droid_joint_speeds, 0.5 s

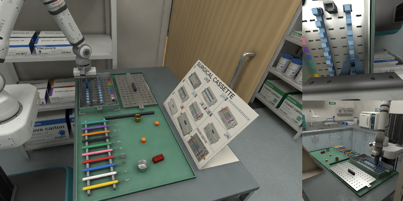R joints -31 28 129 -1 23 122, 402 207 29, 0 0 -100, -100 0 0, 11. Torso joints 533. Base. Camera 436 -720 640, 29 75 -60, 95 -29 10

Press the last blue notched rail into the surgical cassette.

[0.00, 0.00, 0.00, 0.00, 0.00, 0.00, 0.76, 0.000, 0.000, 0.000, 0.000]
